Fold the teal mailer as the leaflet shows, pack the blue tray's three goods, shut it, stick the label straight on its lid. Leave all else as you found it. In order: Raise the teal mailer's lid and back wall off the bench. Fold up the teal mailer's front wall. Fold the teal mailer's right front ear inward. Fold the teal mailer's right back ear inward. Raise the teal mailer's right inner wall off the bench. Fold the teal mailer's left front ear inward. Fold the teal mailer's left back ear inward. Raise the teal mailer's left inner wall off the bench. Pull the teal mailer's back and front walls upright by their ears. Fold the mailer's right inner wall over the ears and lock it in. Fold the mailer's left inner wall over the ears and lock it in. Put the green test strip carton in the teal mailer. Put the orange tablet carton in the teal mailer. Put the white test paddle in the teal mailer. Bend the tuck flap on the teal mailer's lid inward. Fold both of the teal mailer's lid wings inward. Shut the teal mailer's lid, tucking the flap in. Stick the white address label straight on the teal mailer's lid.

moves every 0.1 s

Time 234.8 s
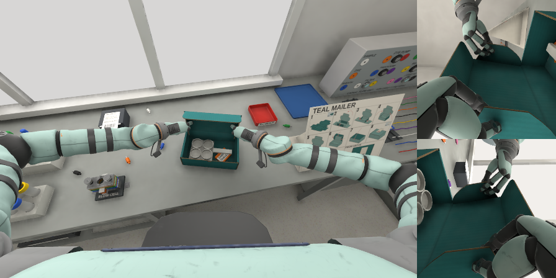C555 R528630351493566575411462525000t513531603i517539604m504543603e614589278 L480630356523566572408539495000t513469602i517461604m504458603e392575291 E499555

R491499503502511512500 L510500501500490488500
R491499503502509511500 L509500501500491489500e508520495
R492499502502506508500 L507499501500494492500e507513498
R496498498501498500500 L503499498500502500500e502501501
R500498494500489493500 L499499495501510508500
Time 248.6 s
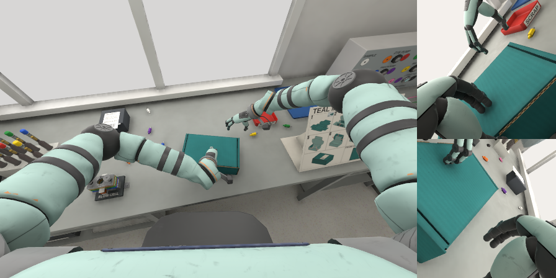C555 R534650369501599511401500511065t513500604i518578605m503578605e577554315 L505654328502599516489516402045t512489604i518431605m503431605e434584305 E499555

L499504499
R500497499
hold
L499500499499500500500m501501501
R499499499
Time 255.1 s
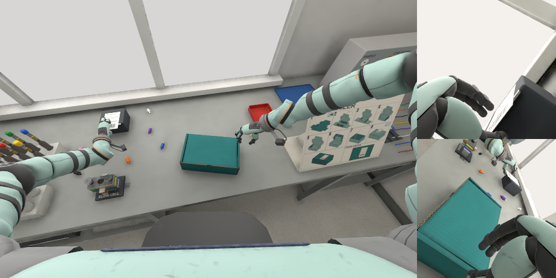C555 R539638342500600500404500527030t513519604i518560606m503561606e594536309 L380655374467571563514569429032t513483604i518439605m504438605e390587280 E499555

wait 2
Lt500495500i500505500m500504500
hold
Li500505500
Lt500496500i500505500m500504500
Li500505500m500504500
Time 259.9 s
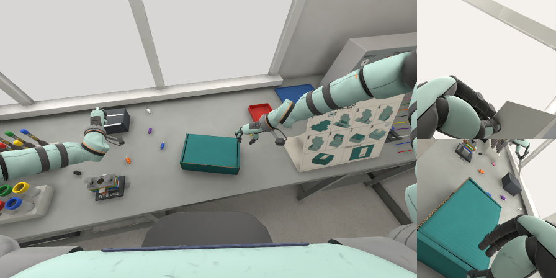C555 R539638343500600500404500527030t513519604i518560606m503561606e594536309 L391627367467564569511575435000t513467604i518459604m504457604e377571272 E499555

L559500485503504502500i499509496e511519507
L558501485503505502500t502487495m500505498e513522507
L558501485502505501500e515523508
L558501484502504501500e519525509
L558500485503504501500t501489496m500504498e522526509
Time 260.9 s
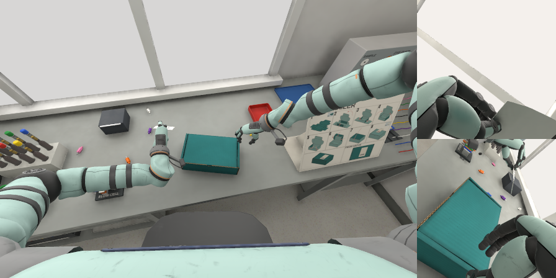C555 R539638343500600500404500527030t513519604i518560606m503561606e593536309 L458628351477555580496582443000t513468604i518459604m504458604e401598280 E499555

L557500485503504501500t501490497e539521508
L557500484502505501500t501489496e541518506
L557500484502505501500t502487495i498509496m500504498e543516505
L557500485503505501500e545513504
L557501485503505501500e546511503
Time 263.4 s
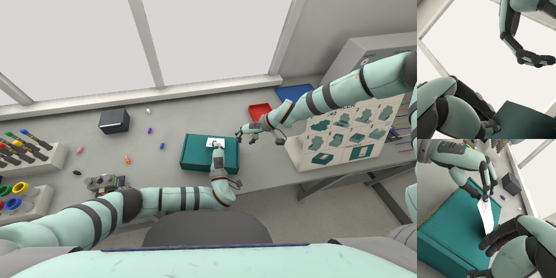C555 R539638343500600500404500527030t513519604i518560606m503561606e593536309 L508640337486550586502587450000t512467604i517459604m504458604e444616276 E499555

R499498499 L498516489
L498515489
L499508493
hold
hold
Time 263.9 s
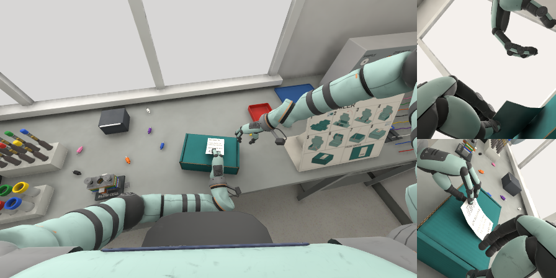C555 R539638343500600500404500527030t513519604i518560606m503561606e593535309 L508646333486549586502587450000t512467604i517459604m504458604e445618272 E499555

hold
R480503502 L499500498
R461508506 L499501497
R454510507 L498501498
R454510506 L498501499
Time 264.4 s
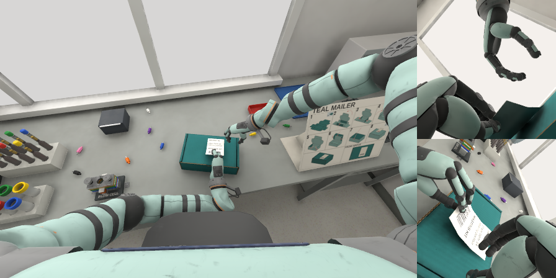C555 R525641345500600499404500527030t513518604i518560606m503561606e582539314 L507647332486550586502587450000t512467604i517459604m504458604e445618272 E499555

R454510506 L499502498
R458510506 L499503497
R475513502 L500503497
R492516498 L500502498
R500514497
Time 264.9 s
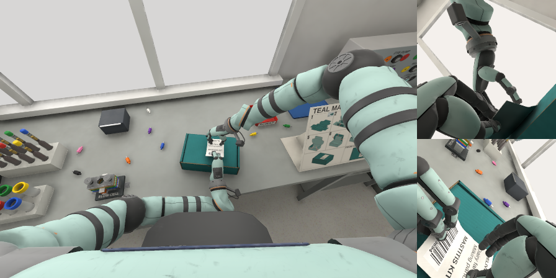C555 R509648347500600499404501527030t513518604i518560606m503561606e569548318 L508649332486550586502587450000t513467604i517459604m504458604e447618270 E499555

R501510498
R500507498
R500506499
R500505499
R500505498 Lt501491497m500504498
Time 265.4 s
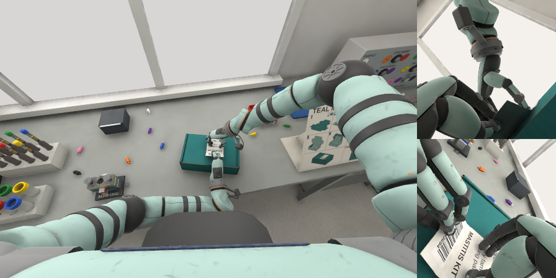C555 R509653347500600500404500527030t513518604i518560605m503561605e569552318 L507649332486550586502587450000t513468604i517459604m504458604e446618271 E499555

L500498498t501489496i500507497
Lt501487496i500508497m500505498
Ri500501500 Lt501486495
Rt499500500m501500500 Lm500505497
Lt501490497i498506498m500504498
Lt500497499i499502499m500501499
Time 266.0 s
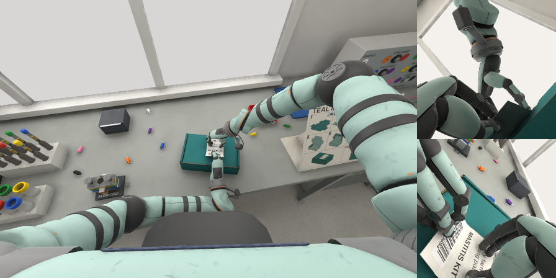C555 R509653348500600500404500528030t513518604i518560605m504561605e568552318 L507649332486550586502587450000t513468604i519460605m504458604e447618271 E499555

Lt500501500i500499500m500499500
Lt500501500i501498500m500498500
Rt498500501 Lt500502500i501497500m500497500
Lt500502500i500497500m500497500
Ri500502500 Lt500505499i500492500m500492500
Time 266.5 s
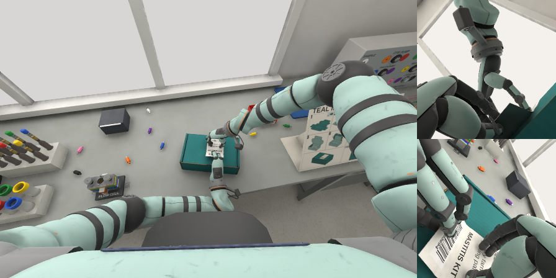C555 R509653348500600500404500528030t513518605i518560605m504561605e568552318 L508649332486550586502587450003t513472605i519457605m504455604e447618271 E499555

Lt500506499i500490500m500492500
Rm499500500 Lt500506499i499491501m500493501
Rt498500500
Ri500499500 Lt500502500m500498501
L500497497i499499500
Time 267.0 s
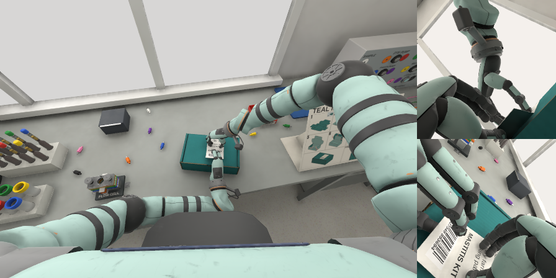C555 R509653348500600500404500528031t512518605i518562605m503560605e568552318 L508649332486550586502587450021t513480604i518447605m504447605e447618271 E499555

Rm500501501 L499495494
L499495487t500498500
Ri500499500 L498496479t499496499
Rt497501499 L497496471t498495499e492505488
Rt495501499 L495494466t497494498
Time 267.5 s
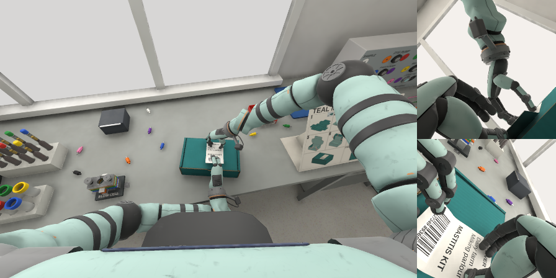C555 R509653347500600500404500528029t514518605i518560605m503560605e568552318 L506648323486549586502587450020t513479604i518447605m504447605e444620267 E499555

Rt495501499 L489486465t498496499
Ri500500501m500503502 L484480471t500497500
L488485483
Rt498500500 L495494495
R501505500t501499500
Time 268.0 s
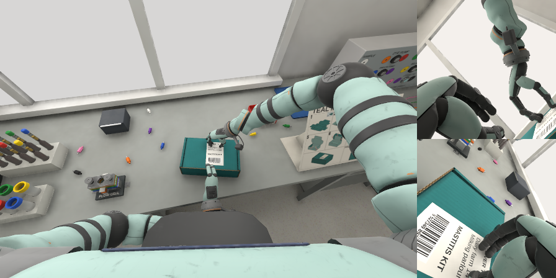C555 R509653348499600500404499527028t510519604i518559606m503559605e569553318 L502642313486550586502587450016t513475604i518447605m504447605e436622262 E499555

hold
Rt502499500m500505501
Rt502500501m500505502
Ri500502500 L500499501
Rm500505502
Rm500506502 L500499501
hold
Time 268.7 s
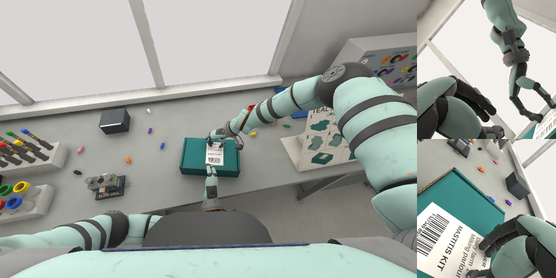C555 R509653348500600500404499527029t512519605i518560605m504560605e569552318 L502642313486550586502587450016t513475604i518447605m504447605e436622262 E499555

Rt501499500 L500499501
hold
R500502499 L492490498t500506500i500493500m500494500
R501496499m499506502 L477474494t500512500i500488500m500488500e473496505
R499489491500499499500 L467466493t500517500i500483500m500483500e463492507
R497483475500497500500m500502500 L464467494t500518500i500483500m500483500
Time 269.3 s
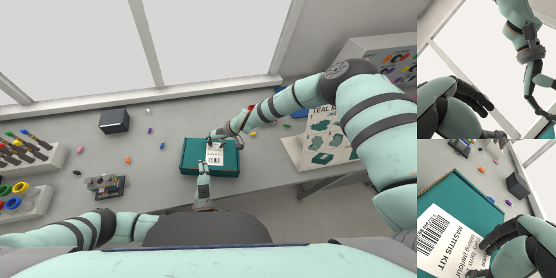C555 R509652347500600500404500527032t513518605i518561606m503564607e569550318 L495635311486550585502586450030t513482604i518439605m504439605e426620263 E499555

R497485463500497500500i500499500m500497499 L472475495m500488500
R498495457500498500500m500496499 L488488497
R499504465m500496499
R500510484
R501511497 L501499500
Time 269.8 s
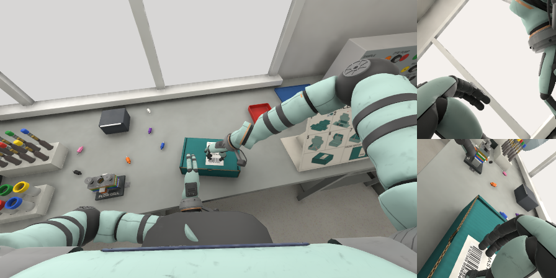C555 R508650330500600501403500524031t513518605i518560606m503561606e577551317 L487627310486550586502587450060t513497604i518425605m504425605e419618264 E499555

R500509500 L499499500
R499506499
R499504498
R500503498
Rt500501500i500501500
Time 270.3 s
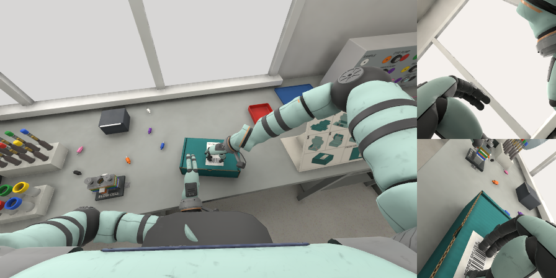C555 R508654330500600501403500524030t513517605i518560605m503560605e577554316 L487627310486550586502587450060t513497604i518425605m504425605e419618263 E499555

R501500498
R500492499t500501500m500501501
R508481499
R522470498
R528467493
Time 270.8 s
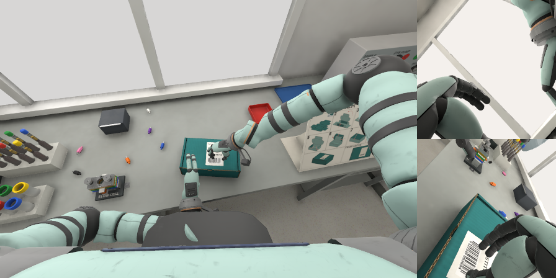C555 R513646329500600500403500524030t513518605i518561605m503561606e581546315 L487627310486550586502587450060t513497604i518425605m504425605e419618263 E499555

R526470488m500500499
R523474486
R522476486
R526474483
R535469478
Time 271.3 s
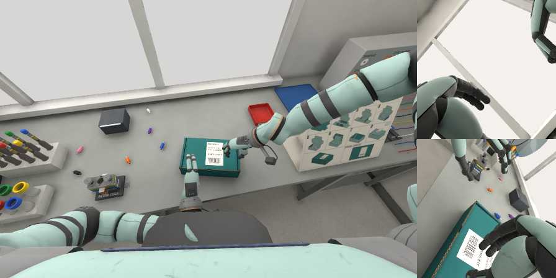C555 R525634323500600501403500524030t513518605i518561605m503561605e595532308 L487627310486550586502587450060t513497604i518425605m504425605e419618263 E499555

R531474480
R515487489
hold
R499499500
hold
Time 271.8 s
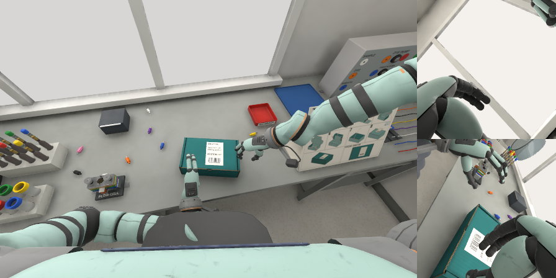C555 R535625318500600500403500524030t513518605i518561605m503561605e601525302 L486627310486550586502587450060t513497604i518425605m504425605e418618264 E499555

hold
hold
L500498497
L500498497
R499498499
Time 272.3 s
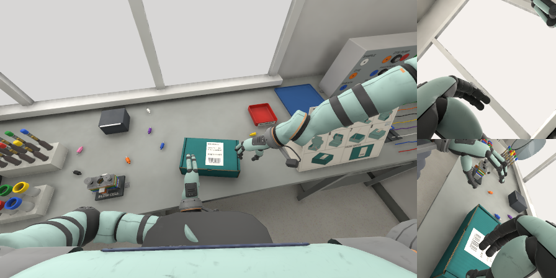C555 R535625317500600500403500524030t513518605i518561605m503561605e601525302 L487627310486550586502587450060t513497604i518425605m504425605e419618263 E499555

L499499499
hold
R501497499t500497500i500503500m500503500 L497499503t500502500i500498500m500498500
R509489499t500491500i500508500m500508500 L487499522t500505500i500495500m500495500
R517481499t500486500i500513500m500513500 L476498542i500495500e478481524
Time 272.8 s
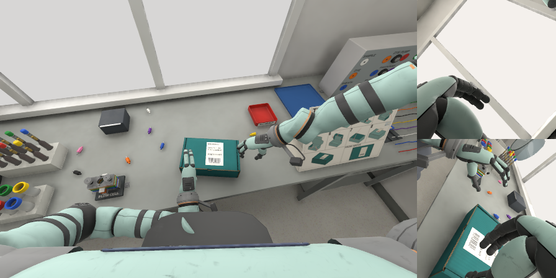C555 R537622318500600500403500524039t513514605i518565605m503565605e602522300 L483627317486550586502587450066t513500604i518422605m504422605e416617265 E499555

R516477499t500487500i500512500m500512500 L470497550499502500500e472473530
R512478500 L468495549497505500500e466465529
R506486499 L464489540491513501500e452447528
R501494499 L461482531484521501500e440424526
L461479523481524501500e442410517
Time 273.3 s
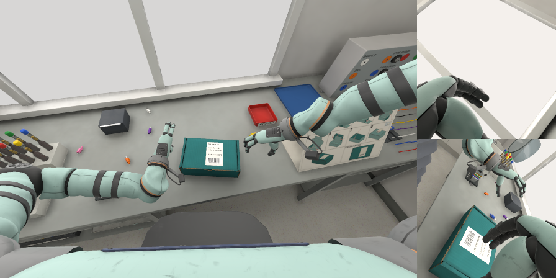C555 R542615318500600500403500524059t513503605i518575605m503575605e604513294 L465622339505564577487577437070t513502604i518420605m504420605e393590281 E499555

L463479518481525501500e452407503
L465479517481525501500e464410492
L468480516482523501500e476427485
L480487509489514501500e488459488
L493495502495505500500
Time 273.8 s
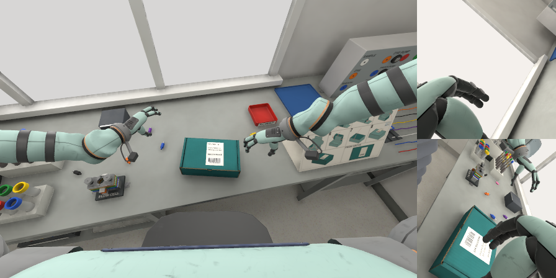C555 R542615318500600500403500524060t513503605i518575605m503575605e604513294 L450614346527582551461558428070t513502604i518420605m504420605e376551278 E499555

hold
hold
hold
hold
hold
R501499498 L501498499
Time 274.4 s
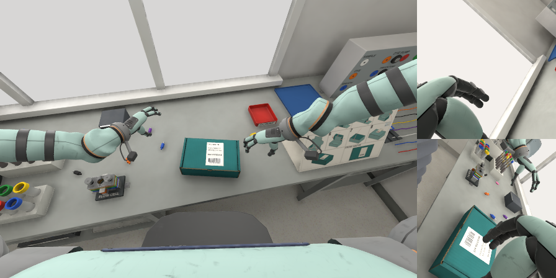C555 R542616317500600500403500524060t513503605i518575605m503575605e604513294 L450614346528582550461557428070t513502604i518420605m504420605e376550277 E499555

hold
hold
hold
hold
hold
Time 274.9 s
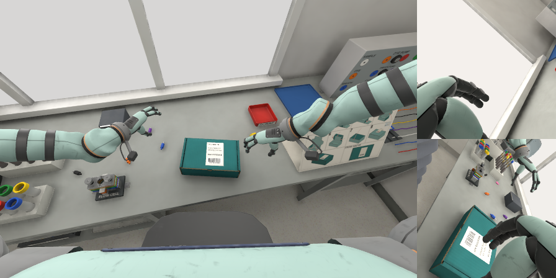C555 R542616317500600500403500524060t513503605i518575605m503575605e604513294 L451614346528582550461557428070t513502604i518420605m504420605e376550278 E499555

hold
hold
hold
hold
hold
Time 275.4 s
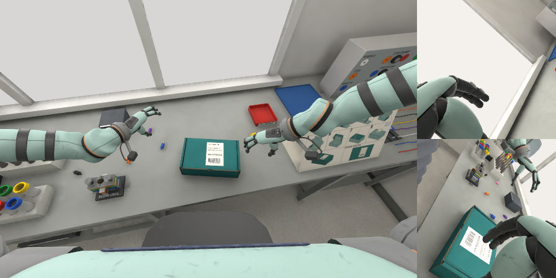C555 R542616317500600500403500524060t513503605i518575605m503575605e604513294 L451614346528582550461557428070t513502604i518420605m504420605e376550278 E499555

done
